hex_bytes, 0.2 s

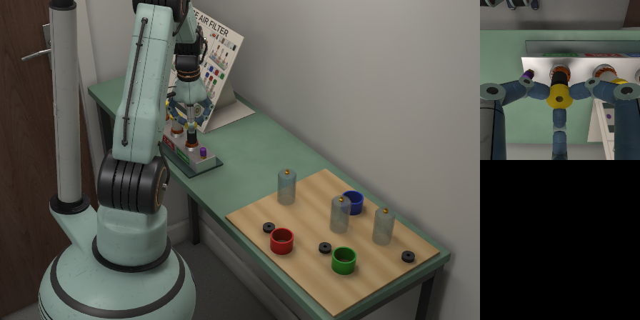R -140 1032 1568, 0 100 -2, -8 2 100, 27, tips 0 -22 132, 19 10 132, -18 10 132. Base. Camera 1991, -1 59 81, 100 1 0

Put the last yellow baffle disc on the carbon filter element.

7FF80284E800800800EA0800800800800800800800800800800800800
